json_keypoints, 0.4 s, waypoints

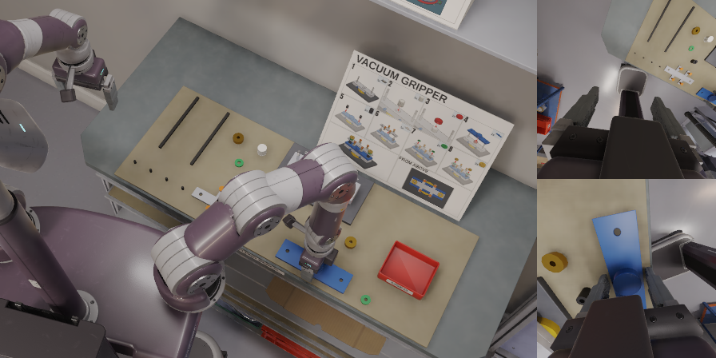R 285 -410 20, 0 0 -100, -97 26 0, 65. L 396 142 370, 0 0 -100, 0 -100 0, 94. Base. Camera -349 -407 1627, 46 9 -88, 25 -97 3
{"right": {"points": [285.5, -410.2, 140.0, 326.3, -421.2, 20.0, 244.6, -399.2, 20.0]}, "left": {"points": [395.8, 142.3, 489.9, 396.3, 84.9, 370.1, 396.3, 198.9, 369.7]}, "base": [0.0, 0.0, 0.000]}

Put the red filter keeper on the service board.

{"right": {"points": [303.4, -408.6, 246.6, 344.1, -419.5, 126.5, 262.4, -397.4, 126.6]}, "left": {"points": [395.5, 142.4, 490.1, 396.0, 84.9, 370.3, 396.0, 198.9, 369.8]}}
